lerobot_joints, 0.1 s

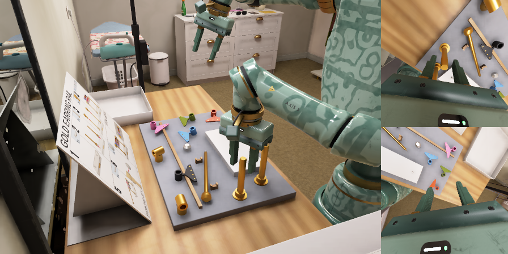R joints 56 79 -44 130 -145 115 -32, 390 -378 1131, 29 -11 -95, 60 -75 27, 55. L joints 58 6 -66 83 97 -128 140, 441 -4 965, 0 0 -100, 48 -88 0, 39. Torso joints 425. Base. Camera 732 465 1387, -28 -81 -51, -94 34 -2
{"right_j1.pos": 55.8, "right_j2.pos": 79.2, "right_j3.pos": -44.0, "right_j4.pos": 129.6, "right_j5.pos": -144.7, "right_j6.pos": 115.1, "right_j7.pos": -32.3, "right_grip.pos": 50, "left_j1.pos": 57.5, "left_j2.pos": 5.7, "left_j3.pos": -65.8, "left_j4.pos": 83.2, "left_j5.pos": 97.1, "left_j6.pos": -128.1, "left_j7.pos": 140.0, "left_grip.pos": 35, "t1.pos": 425.1, "forward.pos": 0.0, "left.pos": 0.0, "turn_left.pos": 0.0}

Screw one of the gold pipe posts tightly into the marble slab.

{"right_j1.pos": 55.8, "right_j2.pos": 79.2, "right_j3.pos": -44.1, "right_j4.pos": 129.6, "right_j5.pos": -144.7, "right_j6.pos": 115.0, "right_j7.pos": -32.3, "right_grip.pos": 50, "left_j1.pos": 56.7, "left_j2.pos": 5.4, "left_j3.pos": -65.2, "left_j4.pos": 82.9, "left_j5.pos": 96.0, "left_j6.pos": -127.9, "left_j7.pos": 139.3, "left_grip.pos": 35, "t1.pos": 425.3, "forward.pos": 0.0, "left.pos": 0.2, "turn_left.pos": 0.0}
